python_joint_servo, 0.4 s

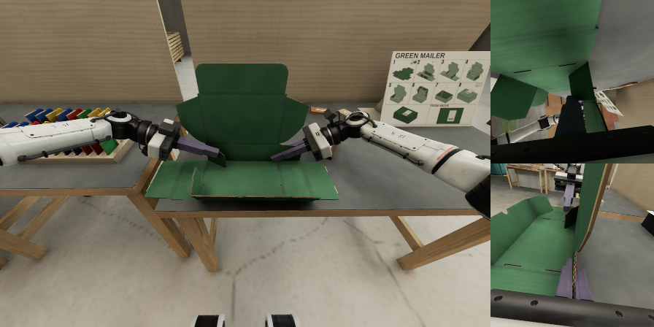R joints 75 40 -82 63 -39 67 -84, 575 -106 800, 1 87 -50, 100 -1 -1, 2. L joints 92 47 -109 77 -11 57 -96, 539 93 854, 1 -93 -38, 100 1 1, 0. Torso joints 207. Base. Head 0 44. Camera 152 -1 1180, 72 0 -69, -1 -100 0
right.servo_j([1.303, 0.700, -1.431, 1.097, -0.679, 1.163, -1.471])
right.gripper.move(0.002)
left.servo_j([1.610, 0.820, -1.899, 1.348, -0.188, 0.991, -1.673])
left.gripper.move(0.000)
torso.move(0.207)
base.move(0.000, 0.000, 0.000)
head.move(-0.006, 0.769)

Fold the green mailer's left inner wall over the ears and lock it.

right.servo_j([1.305, 0.699, -1.432, 1.099, -0.683, 1.163, -1.474])
right.gripper.move(0.000)
left.servo_j([1.756, 1.163, -1.964, 1.705, -0.272, 0.874, -1.550])
left.gripper.move(0.048)
torso.move(0.206)
